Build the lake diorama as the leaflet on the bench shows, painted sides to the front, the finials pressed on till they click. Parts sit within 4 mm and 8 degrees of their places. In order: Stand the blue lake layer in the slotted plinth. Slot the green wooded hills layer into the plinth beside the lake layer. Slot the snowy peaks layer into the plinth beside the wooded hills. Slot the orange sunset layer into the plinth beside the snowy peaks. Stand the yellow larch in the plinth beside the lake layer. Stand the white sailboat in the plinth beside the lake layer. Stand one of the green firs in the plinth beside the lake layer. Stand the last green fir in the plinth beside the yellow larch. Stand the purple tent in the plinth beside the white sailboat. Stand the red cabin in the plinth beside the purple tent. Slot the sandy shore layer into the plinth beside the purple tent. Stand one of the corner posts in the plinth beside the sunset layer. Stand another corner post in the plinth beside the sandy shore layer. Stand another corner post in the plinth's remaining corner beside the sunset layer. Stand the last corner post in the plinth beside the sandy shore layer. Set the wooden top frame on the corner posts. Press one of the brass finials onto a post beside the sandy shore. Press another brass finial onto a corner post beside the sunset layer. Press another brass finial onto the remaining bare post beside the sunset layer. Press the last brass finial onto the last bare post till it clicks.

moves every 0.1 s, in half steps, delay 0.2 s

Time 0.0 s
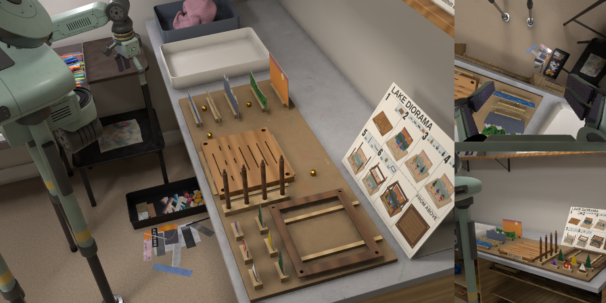C539 R408722639500600500440500580120e321685630

hold
B504502494
B514508480
B527516464
B538521450
B543523444
B543523444
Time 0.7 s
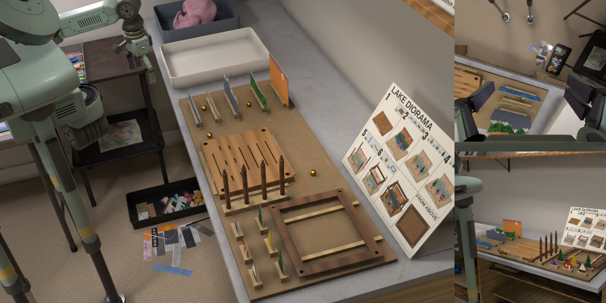C539 R420722641500600500447500585120e330685636

B536519452
B524513467
B510506486
hold
hold
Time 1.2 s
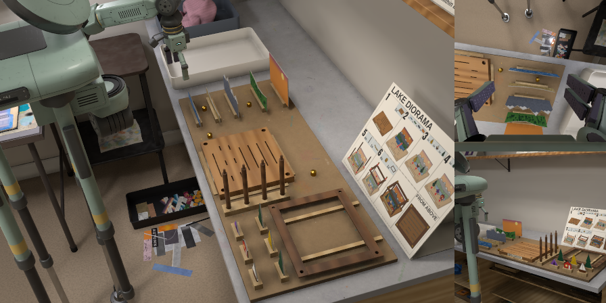C539 R447722643500600500462500593120e360684655

hold
hold
hold
hold
R503510503500484500460
R505522506500470500460
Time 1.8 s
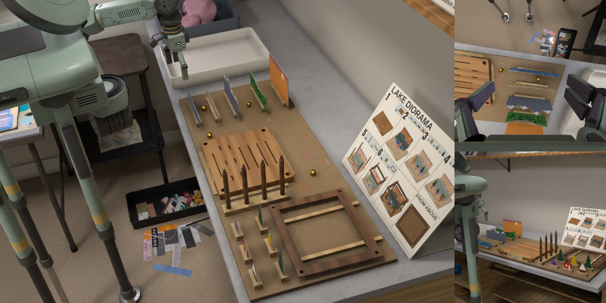C539 R446722643500600500462500592120e360685655

R505526506500464500460
R505524506500466500460e500504503
R507524508500466500460e505518512
R507526508500464500460e504514507
R505526506500464500460
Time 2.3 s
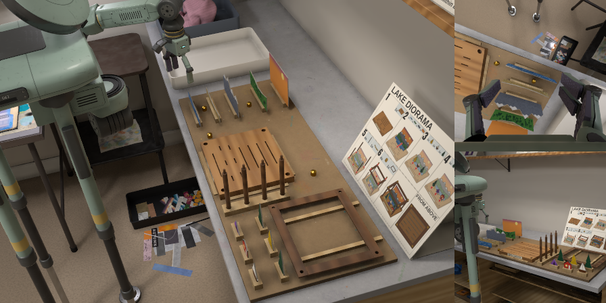C539 R447727644500600500440500580101e360684655

R505524506502466499460
R507524508502464499460
R508524506500464500460
R505524506500464500465e504506505
R505524506500466500500e503522513
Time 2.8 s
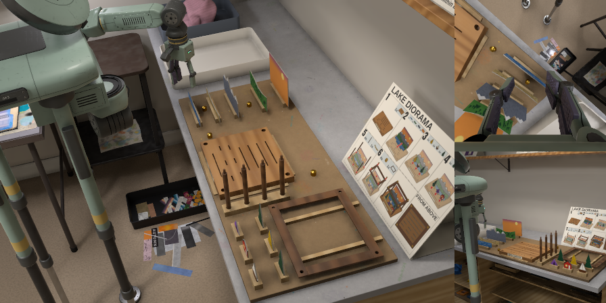C539 R449734646500600500417500556055e360684655

R505526506500466500500e503516510
R507526508500464500500e503502503
R505524506502464499500e504514507
R505524506502466499500e505530515
R507524508500466500500
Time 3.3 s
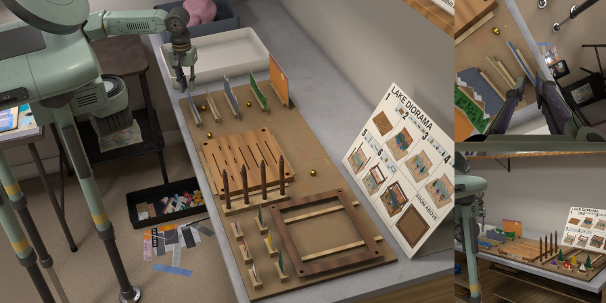C539 R451741648500600500403500524020e361686657

R507526508500464500500
R507526505500464500500
R504524505500468500500
R504528505500474500500
R504530505502480499500
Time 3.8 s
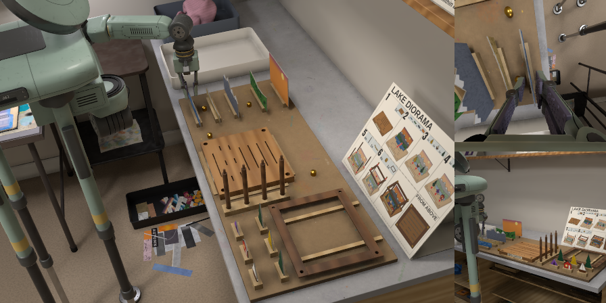C539 R452748650500600500400500490020e363689659

R503528503
R501524502499498498500
R500514500
hold
hold
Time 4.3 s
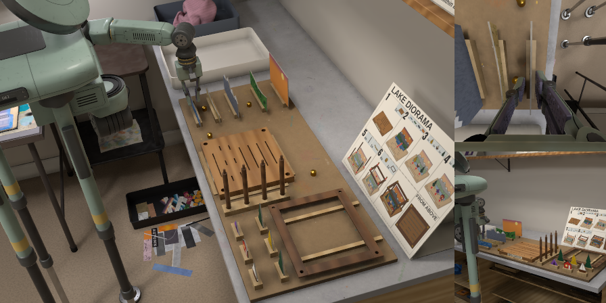C539 R453756651500600500403500475020e363691660

R499514498
R497528500503500500500
R500534500
R500532500
R500526500
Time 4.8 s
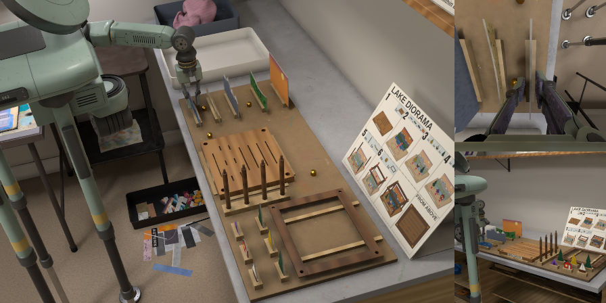C539 R453759651500600500403500475020e363692660

R500516500
R500508500
hold
hold
R500500500500500500480
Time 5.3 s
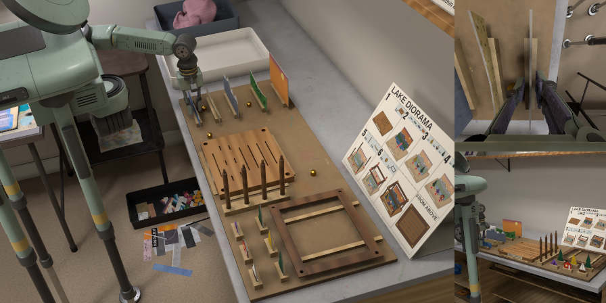C539 R453765651500600501403500475020e364695661

hold
hold
hold
hold
hold
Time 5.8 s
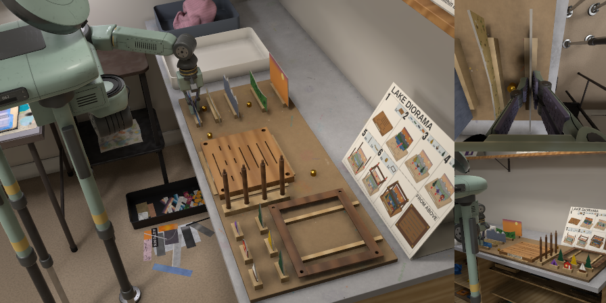C539 R453765651500600501403500475005e364695661

hold
hold
R500498500
R500494500
R500488500
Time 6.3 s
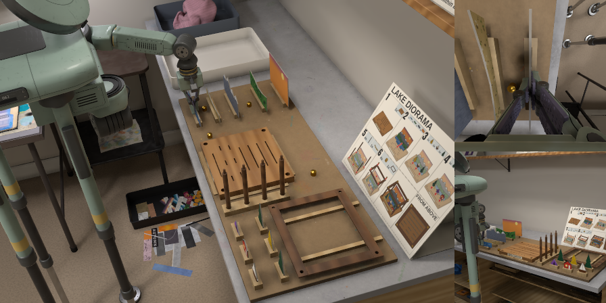C539 R453765651500600501403500475002e364695661

R500482500
R500478500
R500484500
hold
hold
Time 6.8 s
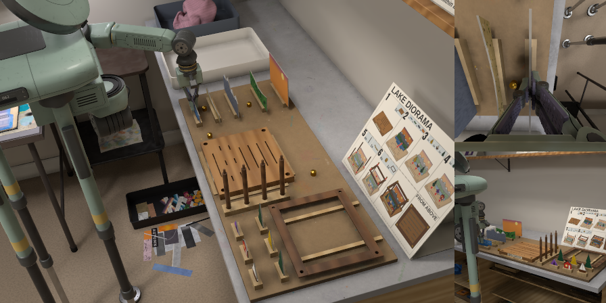C539 R453761651500600501403500475002e363693661

hold
R500480497
R503462492
R513468475
R527484455497500500500
R542490432e557500520
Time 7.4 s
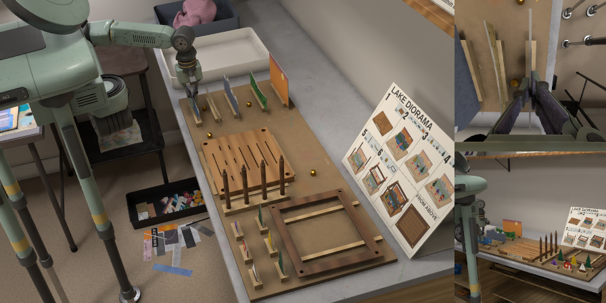C539 R453756650500600501403500475002e363691660

R550492414497500500500e574512528
R554494409497500500500e586502523
R555494408496500498500e592494515
R555494405e602514518
R554494406e608512510
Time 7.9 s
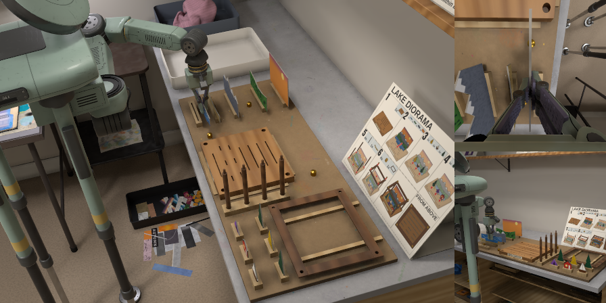C539 R465753631500600499403500475002e380690665

R554494409496500498500e604492495
R554494406e605486487
R552494407496500498500e609512485
R554494409e611516479
R555494408
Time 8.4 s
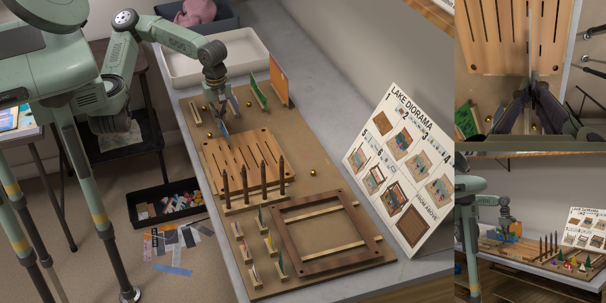C539 R480752605501600497403500475002e410689665

R552496410496500498500
R541506428
R529520454
R516526476
R506524489
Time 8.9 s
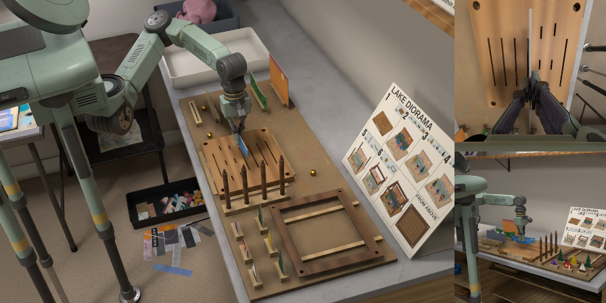C539 R493751581501600495403500475002e437689656

R500516497
hold
hold
hold
R501512502
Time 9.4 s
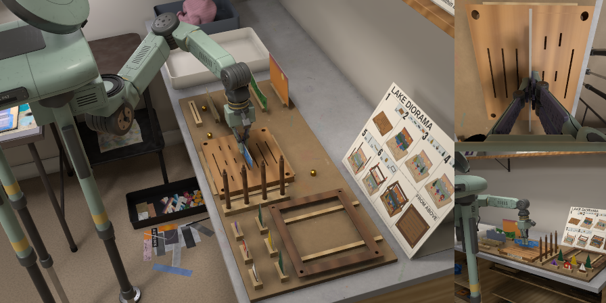C539 R496756578502600494403500475002e441691654

R503522503
R501520502
R500510500
R496504498
R493504498
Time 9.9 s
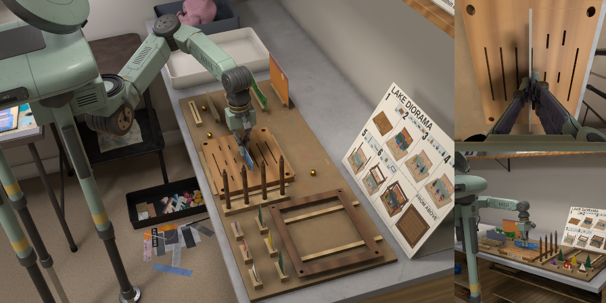C539 R496760578501600494403500475002e442692655

R497506500
R501508502
R501510502
R502510499503500500500
R502512499507500502500
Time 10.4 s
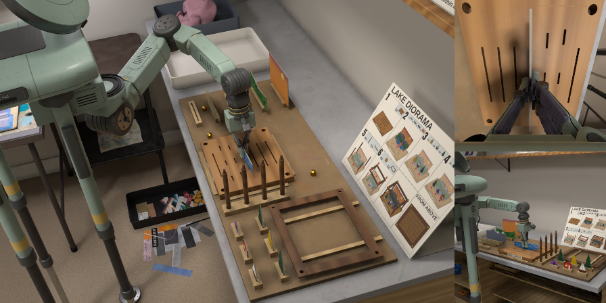C539 R495761578501600494403500475002e442693655

R503514497510500502500
R502510499508500501500
hold
hold
R500500500500500500510
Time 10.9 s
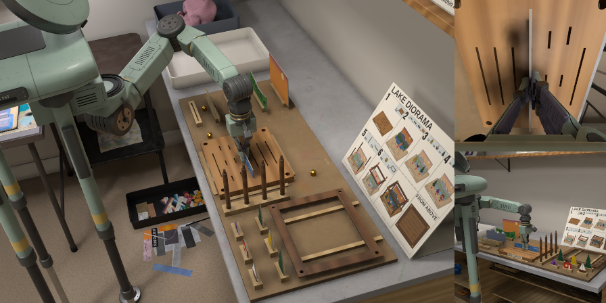C539 R496764578500600501403500475002e446692652

R500500500500500500503
R500496500
R500478500
R500460500
R501446502e493490501
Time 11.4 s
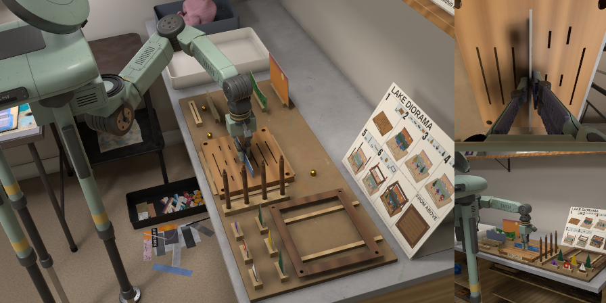C539 R496763578500600500403500475008e446692652

R502442506500500500512e495510507
R504460526e487520516
R509482550e474514522
R516492574
R517494591
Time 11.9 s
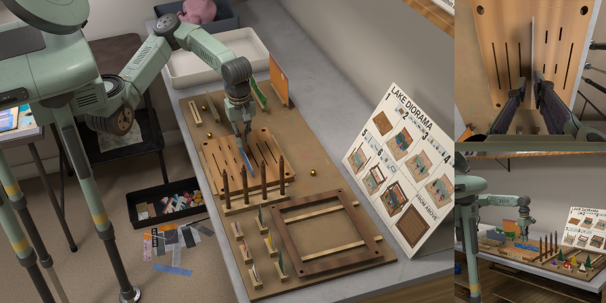C539 R496751582501600500403501475019e443692654

R520496599
R520496599
R518496598
R519496602
R519498602
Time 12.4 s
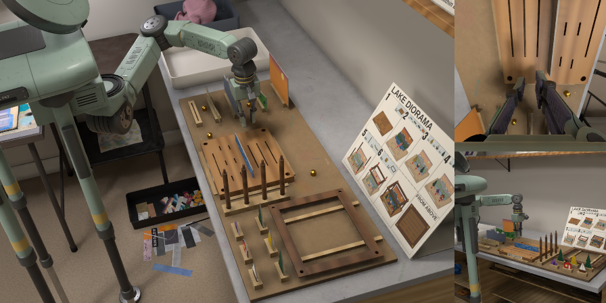C539 R501749607500600500403500475020e431695661

R521498601
R520496599
R518494601
R520496599
R521496601
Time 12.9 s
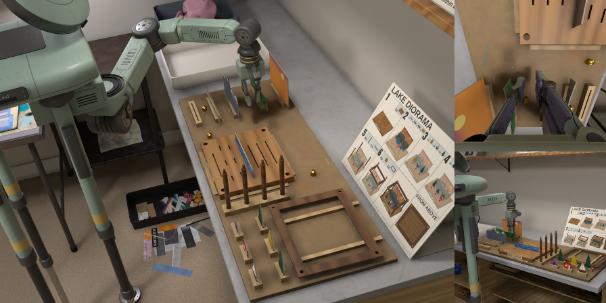C539 R506748635500600500403500475020e422698665

R518496595
R517500591
R513514568
R509526545
R505530522
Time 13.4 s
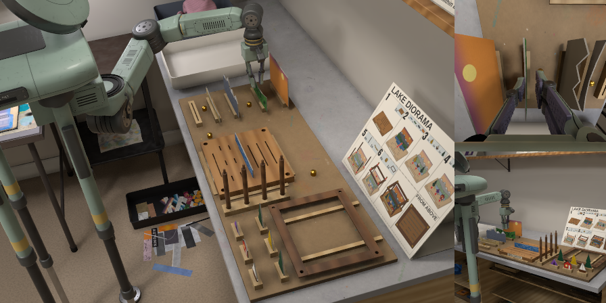C539 R511748662500600500403500475020e422700666

R502524506
R502514499
R502504499
hold
hold
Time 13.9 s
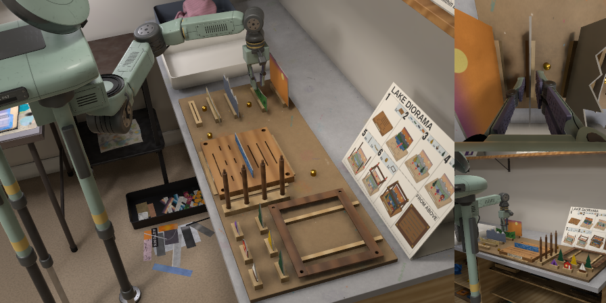C539 R512754666500600500403500475020e422703666

R500514500
R500528500
R500538500498500501500
R500538500
R500530500
R500518500
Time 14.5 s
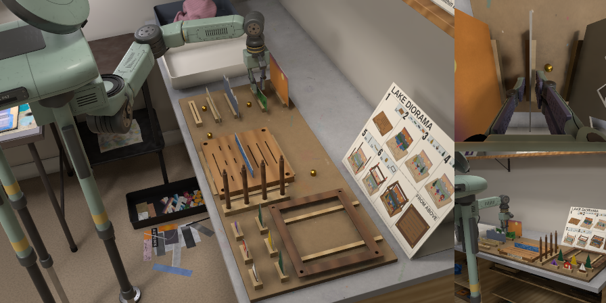C539 R512759666500600500403500475020e422706667

hold
hold
R500500500500500500480
hold
hold
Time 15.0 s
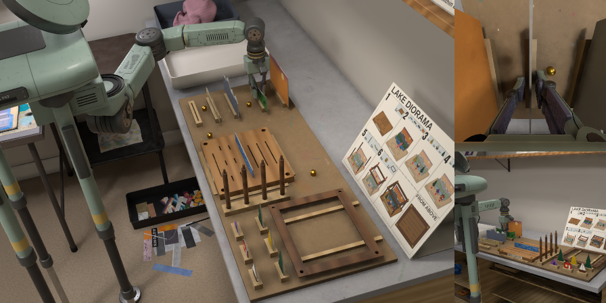C539 R512764666500600500403500475020e422708667

hold
hold
hold
hold
hold
